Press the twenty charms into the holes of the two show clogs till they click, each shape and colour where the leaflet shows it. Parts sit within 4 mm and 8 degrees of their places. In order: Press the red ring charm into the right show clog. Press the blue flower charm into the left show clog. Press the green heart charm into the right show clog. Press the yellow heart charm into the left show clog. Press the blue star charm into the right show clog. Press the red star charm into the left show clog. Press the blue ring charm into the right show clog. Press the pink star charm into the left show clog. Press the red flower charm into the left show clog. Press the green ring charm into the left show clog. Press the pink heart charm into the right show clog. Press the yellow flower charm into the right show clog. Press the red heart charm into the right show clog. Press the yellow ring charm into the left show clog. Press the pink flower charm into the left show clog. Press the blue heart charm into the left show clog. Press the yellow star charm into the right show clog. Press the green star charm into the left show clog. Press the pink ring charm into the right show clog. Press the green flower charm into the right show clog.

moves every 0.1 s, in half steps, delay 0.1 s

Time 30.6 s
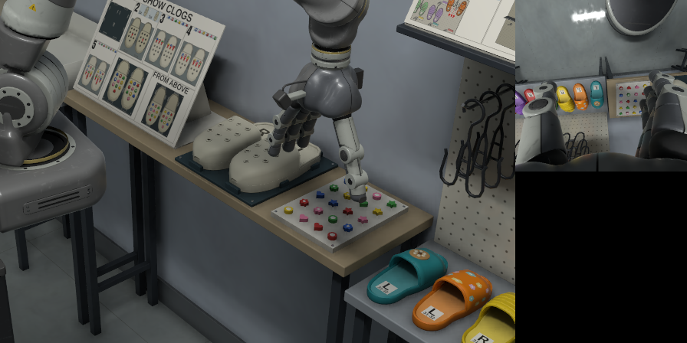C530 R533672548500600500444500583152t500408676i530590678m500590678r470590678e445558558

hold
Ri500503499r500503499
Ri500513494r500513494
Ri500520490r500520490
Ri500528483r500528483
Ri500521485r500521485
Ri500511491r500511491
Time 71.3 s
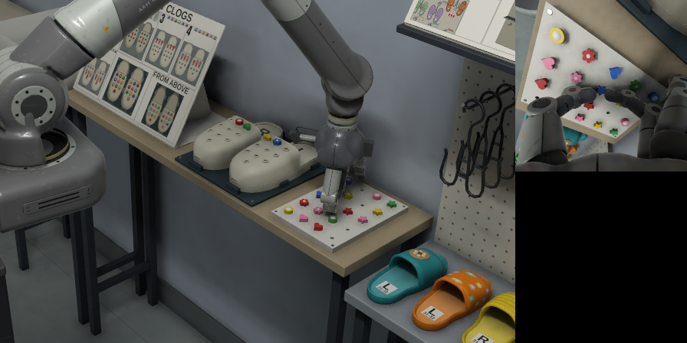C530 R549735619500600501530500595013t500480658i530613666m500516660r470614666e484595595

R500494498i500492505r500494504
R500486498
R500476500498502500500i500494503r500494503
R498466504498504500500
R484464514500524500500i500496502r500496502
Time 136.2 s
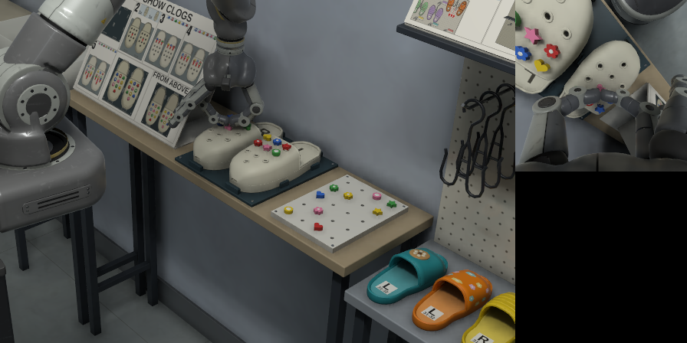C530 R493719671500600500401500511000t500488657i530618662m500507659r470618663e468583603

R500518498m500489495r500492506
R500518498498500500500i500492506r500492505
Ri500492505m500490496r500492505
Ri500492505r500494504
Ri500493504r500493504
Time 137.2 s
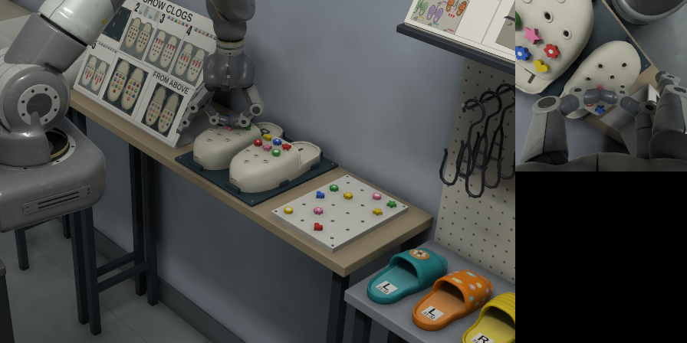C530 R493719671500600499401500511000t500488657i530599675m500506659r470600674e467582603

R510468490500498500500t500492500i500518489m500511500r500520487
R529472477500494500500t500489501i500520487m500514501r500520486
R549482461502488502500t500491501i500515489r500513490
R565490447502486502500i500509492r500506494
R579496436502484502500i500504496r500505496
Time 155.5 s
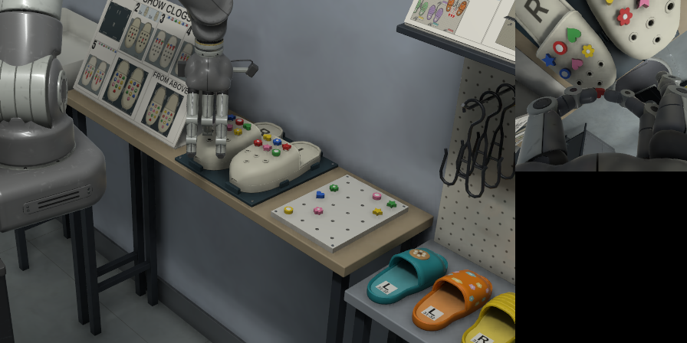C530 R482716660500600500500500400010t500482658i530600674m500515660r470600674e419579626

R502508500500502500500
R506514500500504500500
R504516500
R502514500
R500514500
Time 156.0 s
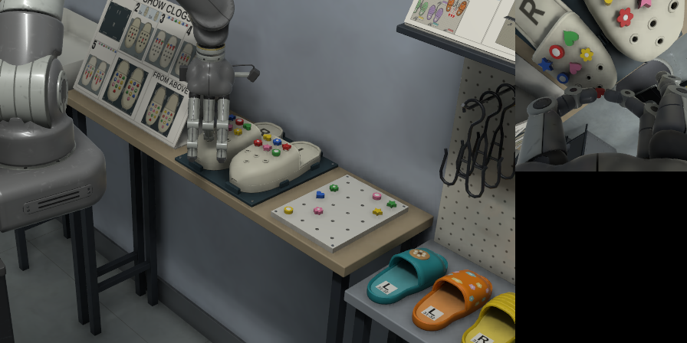C530 R483719660500600500498500400010t500482658i530600674m500515660r470600674e420581628

R500514500
R500510500
hold
hold
R500506500t500505497i500501499m500492497r500501499
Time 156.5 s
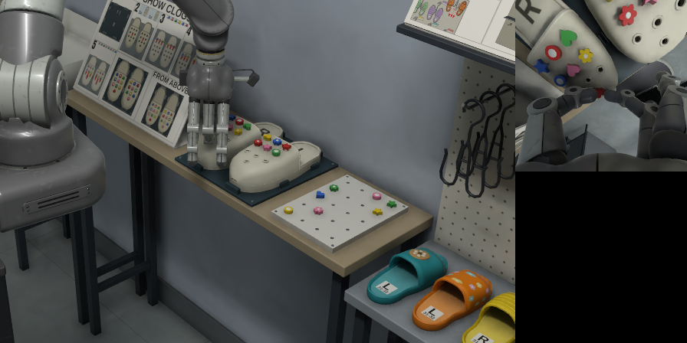C530 R483721660500600500498500400010t500482658i530600674m500515660r470600674e420582629

R500510500t500508495m500488494
R500514500i500498501m500487494r500498501
R500516500i500496502r500496502
R500518500
R500520500t500508497i500497502m500486494r500497502
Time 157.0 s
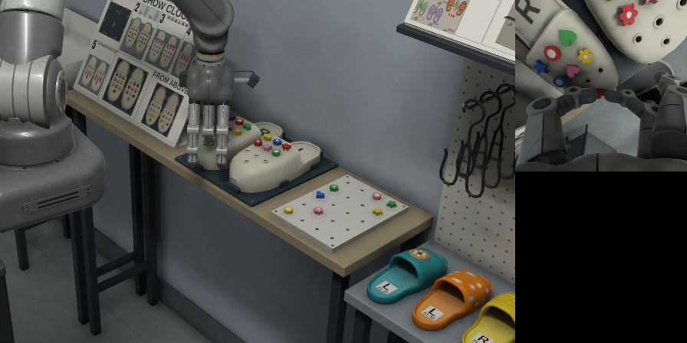C530 R483722660500600500498500400011t500482656i530598675m500515659r470598675e421582629

hold
hold
R500512500t500506498i500499500m500489496r500499500
R500508500t500502499m500496499
R500504500t500499500i500501499m500501500r500501499
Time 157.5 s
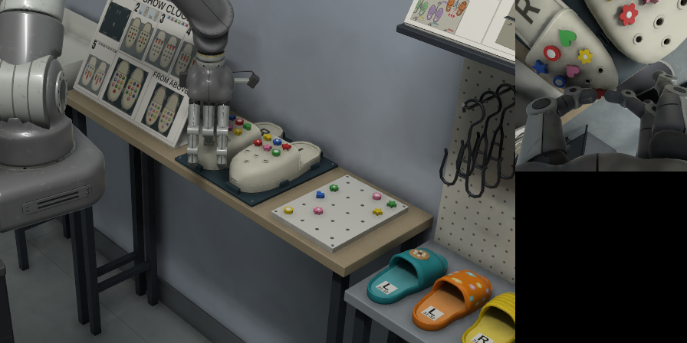C530 R483722660500600500498500400011t500481656i530595676m500515658r470595676e421582629

R500498500
R500490500i500501500r500501500
R504482496t500499500i500502499r500502499
R519472476502502500500t500497501i500514493m500504501r500513493
R539468453i500517490m500504502r500520489
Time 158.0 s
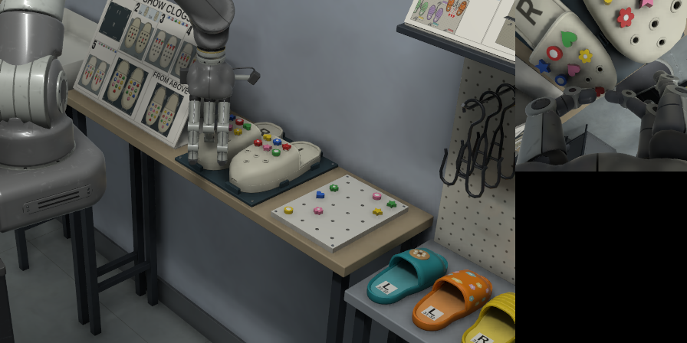C530 R484718658500600500497500400013t500480656i530600674m500517658r470600674e421580627

R557476431502500502500i500516490r500520488
R568488417502498502500i500515489m500502501r500515489
R576502410t500499501i500512491r500508493
R578512404r500505496
R580524404500498500500i500504497r500505496
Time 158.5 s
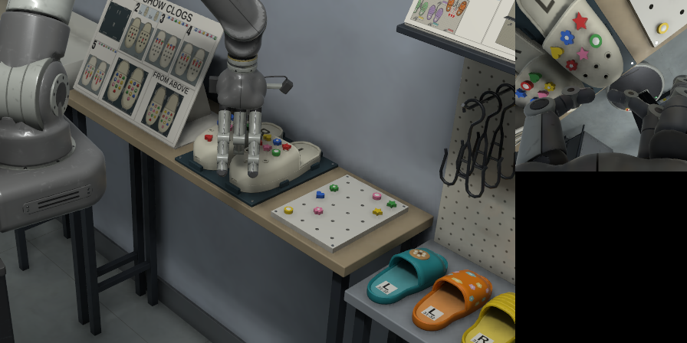C530 R503716635499600502498502400019t500478658i530623658m500520660r470620661e436577619

R578534408
R572546416500498498500
R564554427498498498500
R551554443498498498500i500502498r500502498
R537546459498498498500
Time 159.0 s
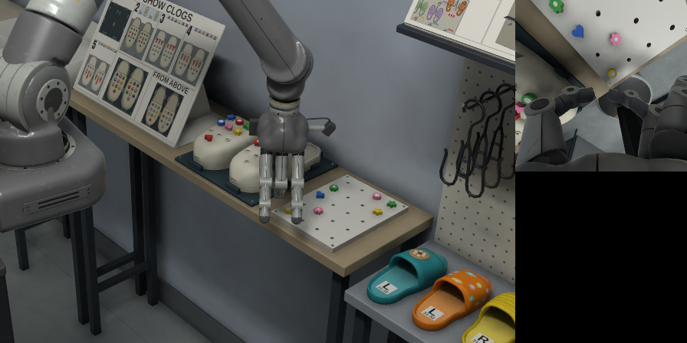C530 R521728615499600501500501400020t500477658i530623659m500520660r470623659e454583617

R518526478
hold
R500498502i500503497r500503497
hold
hold
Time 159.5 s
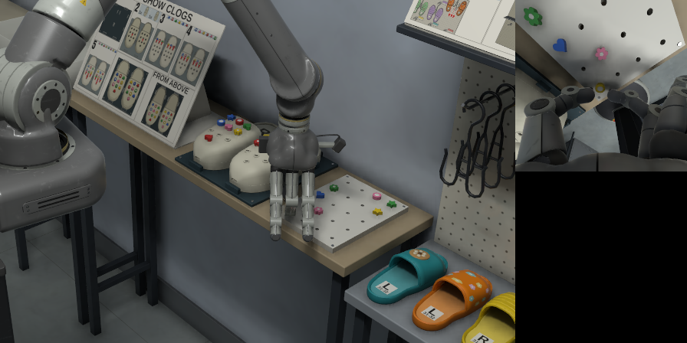C530 R525732611500600500501500400020t500477658i530623659m500520660r470623659e461587616

hold
R500506500
R500514500498498500500
R500514500
R500512500
hold
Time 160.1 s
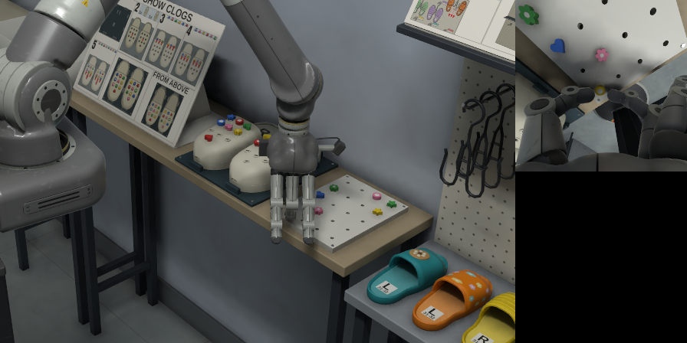C530 R525735611500600500502500400020t500477658i530622659m500520660r470622659e463589617

hold
hold
Rt500505500i500502498m500495500r500502498
hold
Rt500505500m500495500
Rt500504500m500495500
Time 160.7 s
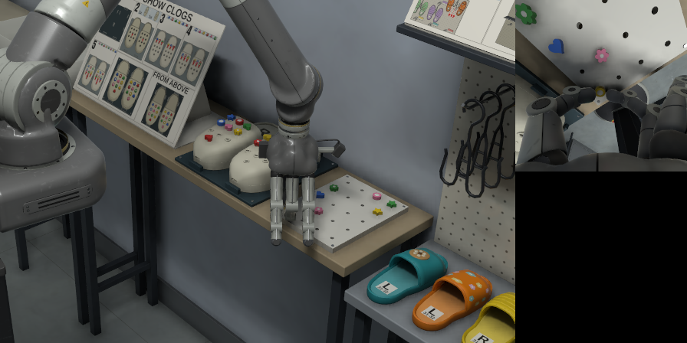C530 R525735611500600500502500400013t500481658i530622660m500516660r470622660e463589617

R500500500t500499499m500499499
Rt500501498i500501499m500496497r500501499
Ri500497503m500495497r500497503
Rt500503498i500494505r500494505
Rt500503499i500494505r500494505
Ri500494504r500494504
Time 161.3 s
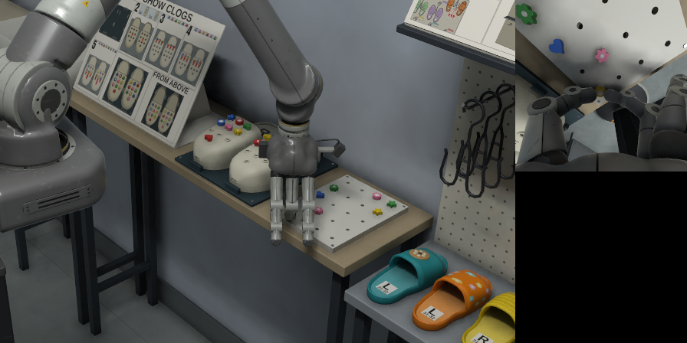C530 R525735611500600500502500400011t500481658i530616664m500515659r470616664e463589617

Ri500496503r500496503
Ri500497502r500497502
Ri500495503r500495503
R500496500i500496502r500497502
R500490500i500496502r500496502
R500480500i500495503r500496502
R500472500i500494503
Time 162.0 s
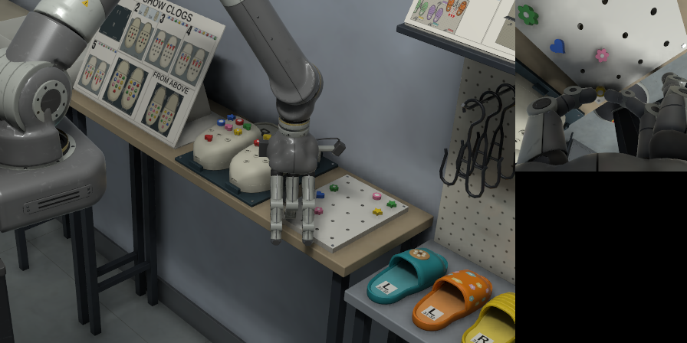C530 R525734611500600500502500400011t500481658i530607670m500515659r470607670e461588617

R494464514500494500500r500495502
R481458536500484500500i500496502r500495502
R469456555500476502500
R462454571500468502500
R458458581500464500500
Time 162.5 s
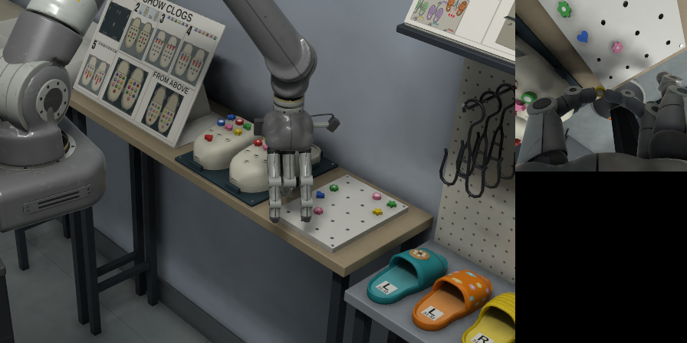C530 R520723620500600500516500401011t500481658i530601673m500515659r470600673e451581616

R454466585500464500500
R456476581500468502500
R462486571500472502500
R475494549500480500500
R488498522
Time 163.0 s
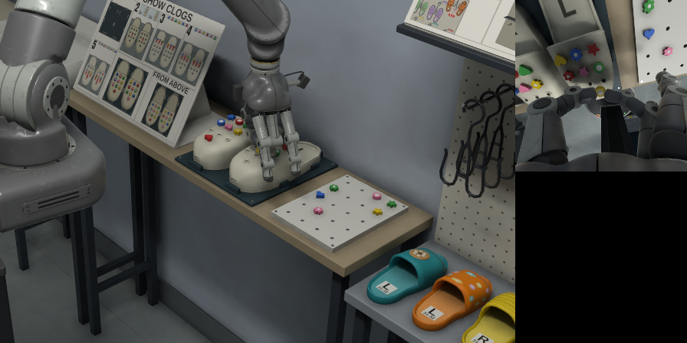C530 R509715641500600500545500411011t500481658i530600674m500515659r470600673e441578619

R498500504
hold
hold
R502512500
R506524500
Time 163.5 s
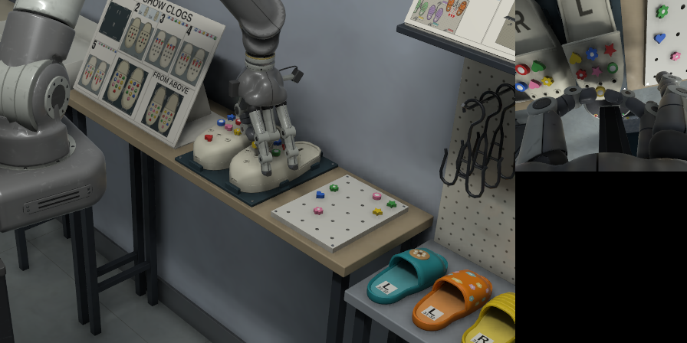C530 R508715643500600500547500412011t500481658i530600674m500515659r470600673e441578619

R506524502
R502518502
hold
hold
hold
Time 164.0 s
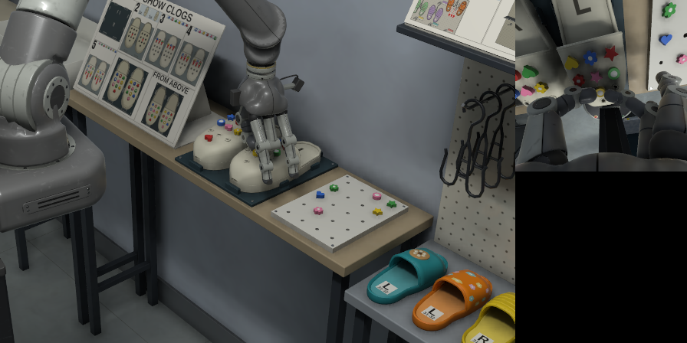C530 R509720643500600500547500411011t500481658i530600674m500515659r470600673e443581621

R500504500t500505497i500501499m500492497r500501500
R500510500t500508496i500500499m500488495r500500501
R500514500i500498501m500487494r500497502
R500518500i500496502r500495502
R500520500
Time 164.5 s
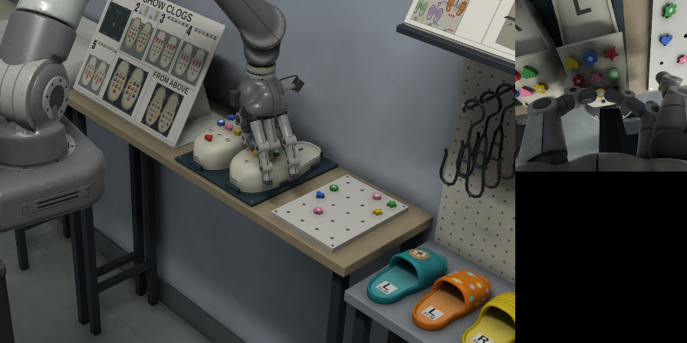C530 R509721643500600500547500411011t500481657i530599674m500515659r470598675e444581621

R500520498i500496502r500497501
hold
hold
R500514498t500506498m500490496
R500508498t500502499i500501500m500496499
R500504498t500499500m500501500
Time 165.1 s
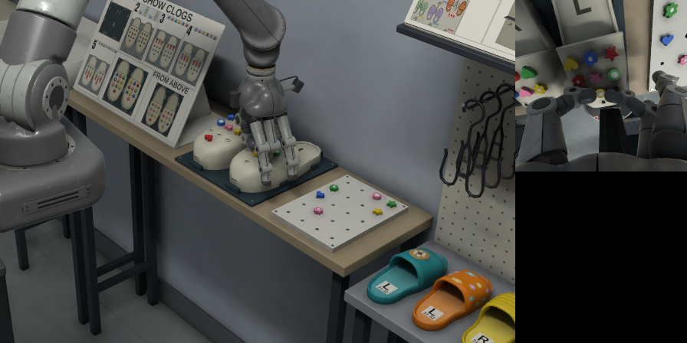C530 R509721643500600500547500412011t500481657i530595676m500515658r470596676e444581621

R500498500
R500490500t500499500
R504482496500498500500t500499500i500503498m500502500r500504498
R518472480500494500500t500498501i500515491m500504501r500515492
R537468461500490500500t500498501i500520488r500517491
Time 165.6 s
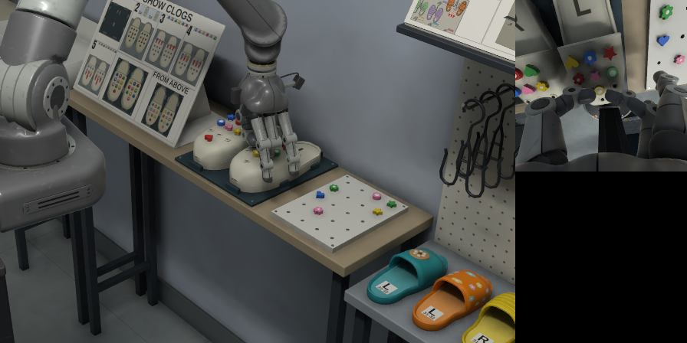C530 R509718642500600500548500412014t500479657i530598675m500517658r470597675e443580620

R553484445500488502500m500503501r500516490
R563508435500486502500i500513491r500514490
R567532431500484500500i500509493m500501501r500512491
R572544430500482500500i500507494
R567550431500484500500r500504497
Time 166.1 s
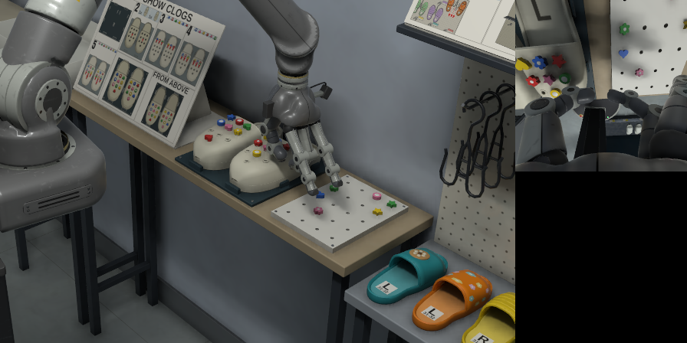C530 R527721624499600500561500421019t500478658i530622659m500520660r470623658e459582613

R563552437502486498500
R553548449502488498500
R541540461500490498500r500501499
R522522478r500502498
hold
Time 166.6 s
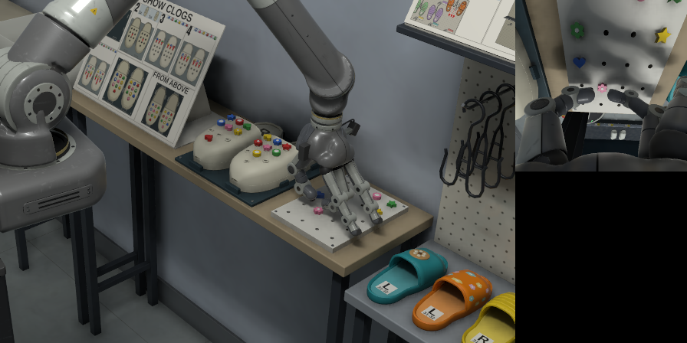C530 R540732611499600500569501427020t500478658i530624657m500521660r470623659e473591608

hold
R500500500500500500500
hold
hold
R498506500
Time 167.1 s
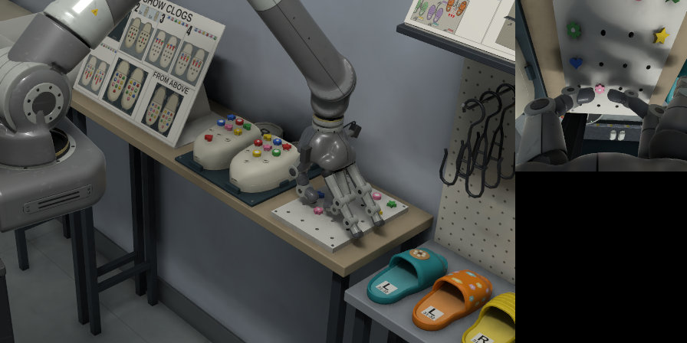C530 R540732611500600500569500427020t500478658i530624657m500521660r470623659e473591608

R496514500500502498500
R498516500
R500510500
R500506500
R500502500
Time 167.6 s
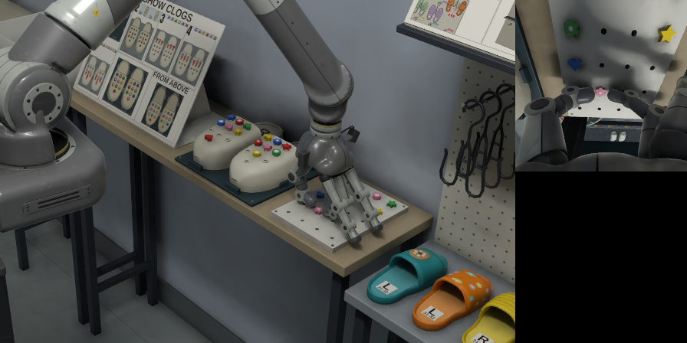C530 R540735611500600500568500427020t500478658i530624657m500521660r470623659e474592609

hold
Rt500504500m500496500r500502498
Rt500505500m500495500
Rm500495500
Rt500504500m500495500
Rt500498500m500498500
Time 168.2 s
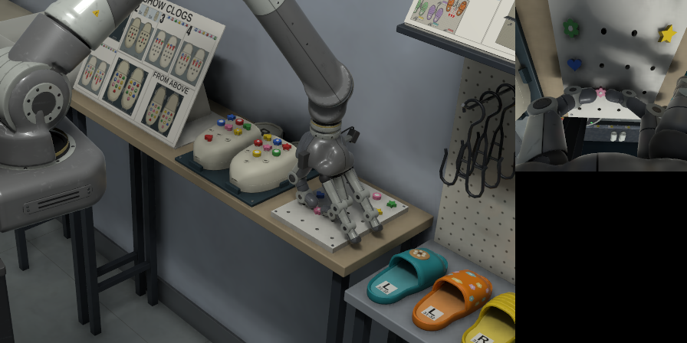C530 R540735611500600500568500427011t500482658i530624657m500516660r470622660e474592609

Rt500500499i500499501m500497498r500502498
Rt500501498i500493506m500496497r500498502
Rr500495504
Rt500503499i500492506m500496499r500493505
Ri500492506r500494505
Ri500492506r500497502
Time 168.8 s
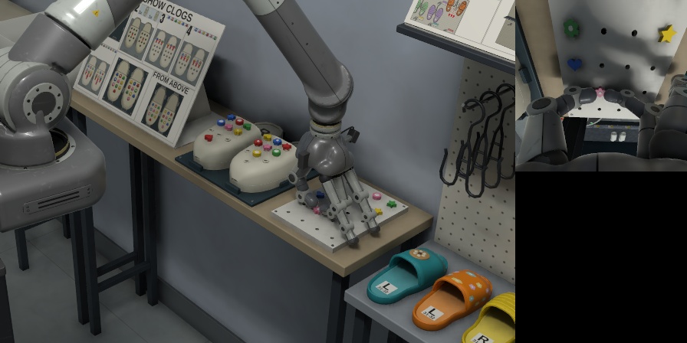C530 R540735611500600500568500427010t500481658i530616664m500514660r470612667e474592609

Ri500492505m500496498
R500494500i500493505
R498486500
R498474500i500494503r500502499
R496468502i500498501
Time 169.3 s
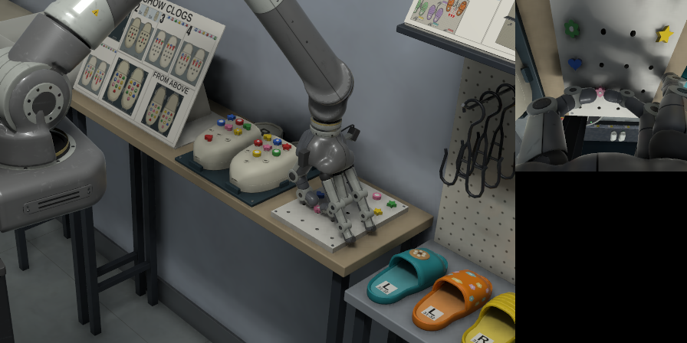C530 R540733611500600500568500427010t500481658i530607671m500514660r470608670e472590608

R480464514
R459464527i500497501
R443464541
R431466549
R423468554
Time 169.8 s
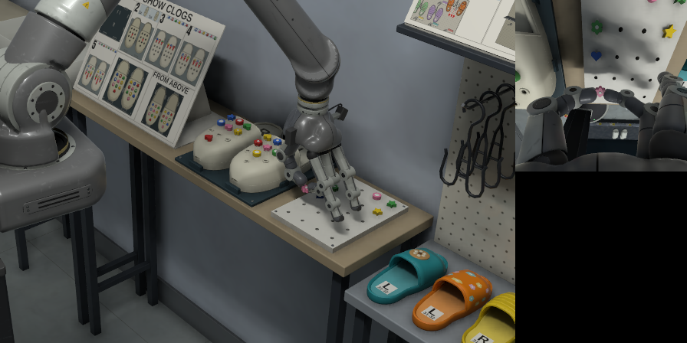C530 R530723618501600500568500427010t500481658i530601673m500514660r470611668e460581610

R419472558
R419478558
R423484554
R435490549500502502500
R449494539
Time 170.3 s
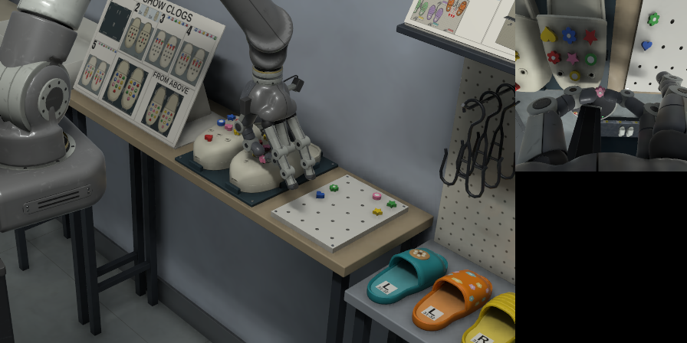C530 R508717634501600500568500427010t500481658i530601673m500514660r470611668e443574613

R472498521
R492500506
R500500500
hold
R500502500
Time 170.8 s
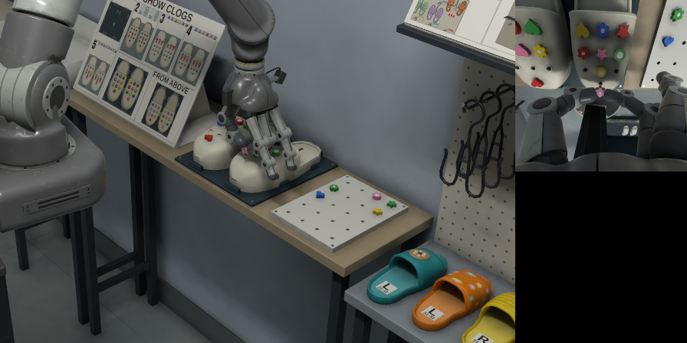C530 R503716638500600500567500426010t500481658i530601673m500514660r470611668e441574613

R502512502500498500500
R504522502
R504524502
R502518502
R500510500
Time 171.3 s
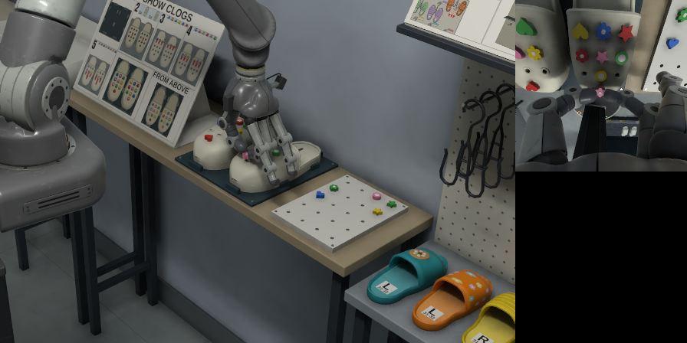C530 R504720638500600500568500427010t500481658i530601673m500514660r470611668e443576615

hold
hold
R500506498t500505497i500501500m500493496
R500510498t500508496i500499500m500488494
R500514498t500509496i500497502r500499501
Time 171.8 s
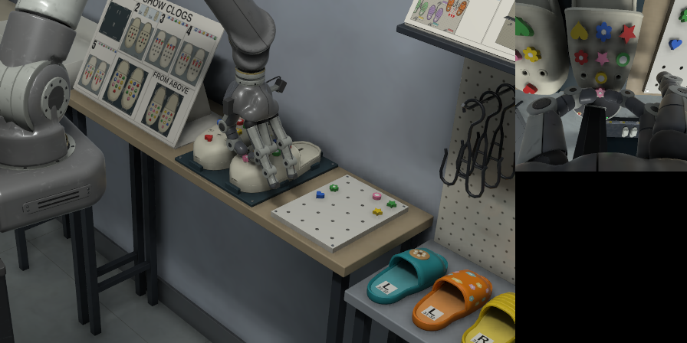C530 R504721638500600500568500427011t500481657i530601673m500515659r470611668e444577616

R500518500i500495502r500498501
R500520500i500496502
R500520500m500487494r500499501
hold
hold
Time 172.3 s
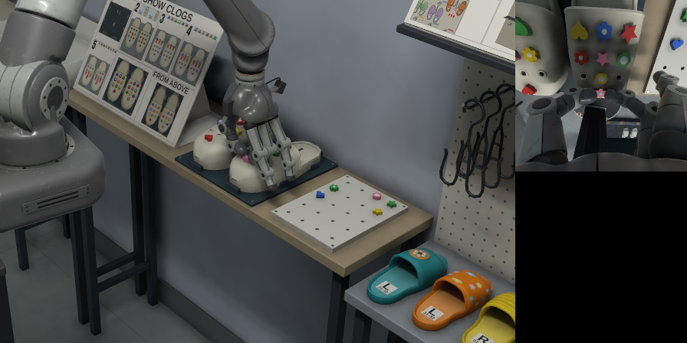C530 R503722638501600501568500427011t500481656i530596675m500516658r470607671e444577616

R500514498t500504499m500493498r500499500
R500508498t500500501m500499500r500498502
R500504498t500498500m500501500
R500498500t500499500
R500490500t500499500
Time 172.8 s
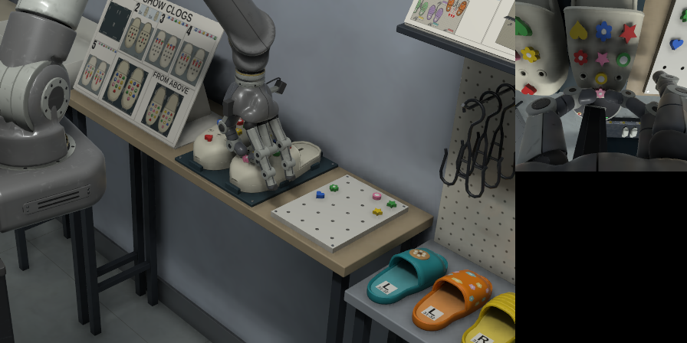C530 R503722638500600500568500427012t500480656i530596676m500516658r470606671e444577616

R504482498500498500500i500502499m500501500r500501500
R522470492500486500500t500498501i500515492m500504501r500509494
R542464487500472502500i500520488r500513490
R562480479500460502500t500498501i500519488m500503501r500510493
R577504476500454502500i500514490r500511491
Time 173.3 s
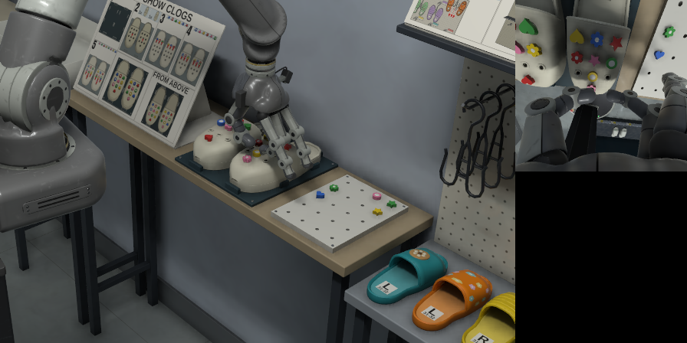C530 R512715635500600500581500441018t500479657i530614665m500519659r470616664e448575611

R587526472500448502500i500510493m500501501
R589540470500446500500i500506495r500505495
R585550472500448498500r500503497
R579554478502452498500i500502498
R564552483502460498500i500504496
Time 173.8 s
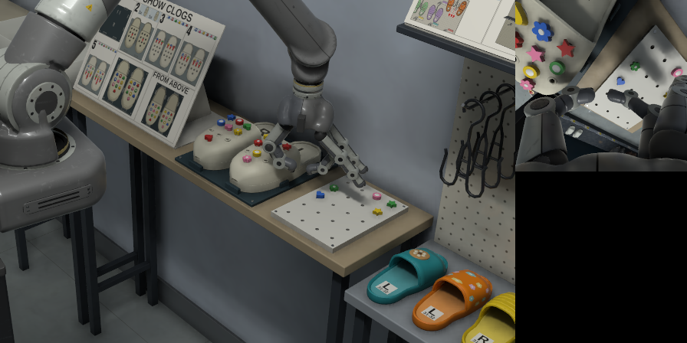C530 R535726628499600500599501488019t500478657i530621660m500520660r470624657e469587608

R550542487500470498500
R526524493500484498500
R506508500i500504496
Ri500503497
hold
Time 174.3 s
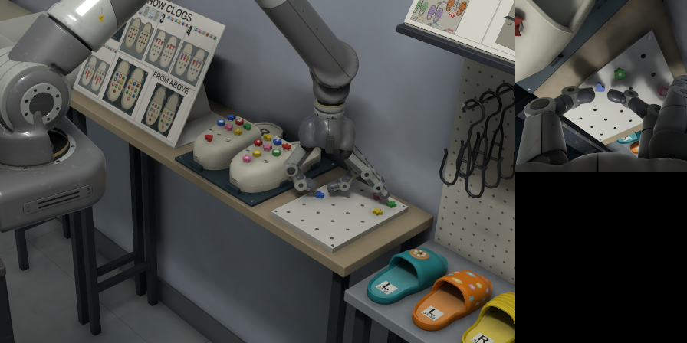C530 R542732626499600500600501502019t500478657i530622660m500520660r470624657e476593607

hold
R500506498
R500512498502500498500
R500514500i500503497
R500510500
R500506500
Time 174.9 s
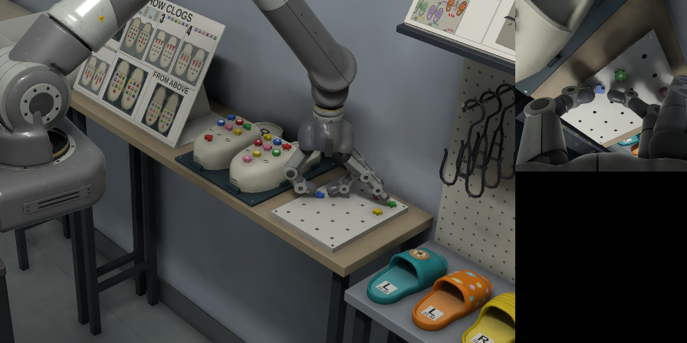C530 R542734626500600501600500502019t500478657i530621660m500520660r470624657e477593607

Ri500503497
hold
Rt500504500i500505496m500496500
Rt500505500m500495500
Rm500495500
Rt500504500m500495500
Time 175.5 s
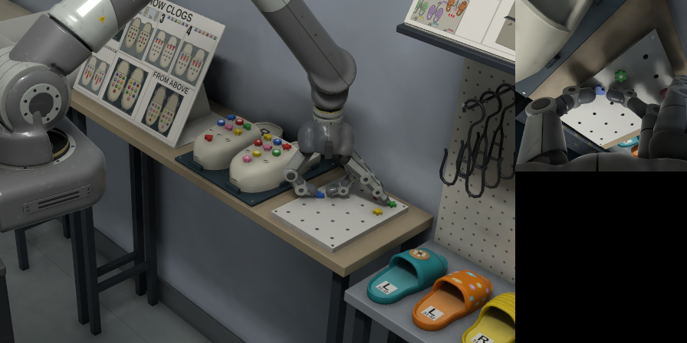C530 R542735626500600501600500502014t500480658i530621660m500517660r470624657e477594607

Rt500500501m500495500
Rt500500499m500498498r500499501
Rt500501498i500498502m500495497r500495505
Rt500502498i500494505m500496497r500493506
Rt500504498i500492506m500495498r500493506
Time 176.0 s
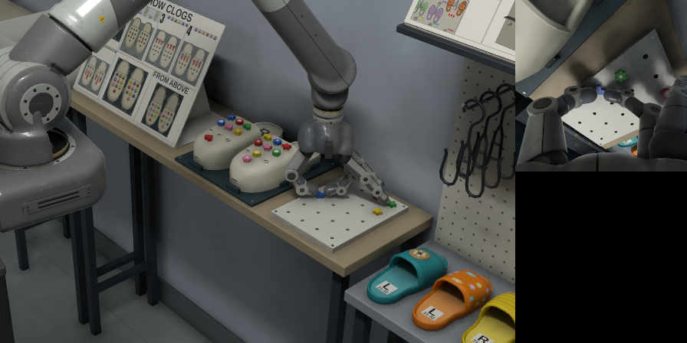C530 R542735626500600501600500502010t500481658i530621660m500514660r470622659e477594607

Ri500493505r500492506
Ri500496503r500492506
Rr500492506
Rr500492505
R498500500
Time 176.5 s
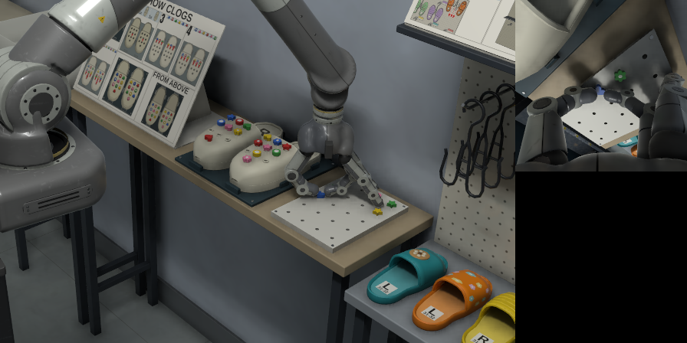C530 R542735626501600501600499502010t500481658i530611668m500514660r470612667e477594607

R498494500
R498486500i500499500r500494504
R500476500r500494504e488490504
R500468500500496500500e484486502
R494462502500480500500i500504497r500499500e486476488
